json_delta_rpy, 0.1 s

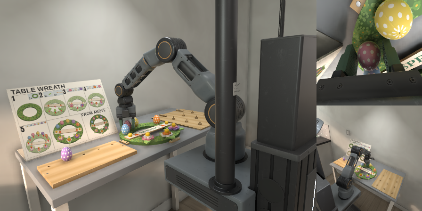R 556 129 29, -1 0 -100, -56 -83 1, 48. Base. Camera -385 625 347, 78 -58 -21, -61 -79 -6

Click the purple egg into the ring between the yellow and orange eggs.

{"arm": {"position": {"x": -1.3, "y": 1.9, "z": 14.0}, "rotation": {"roll": 0.0, "pitch": 0.0, "yaw": 0.5}}}
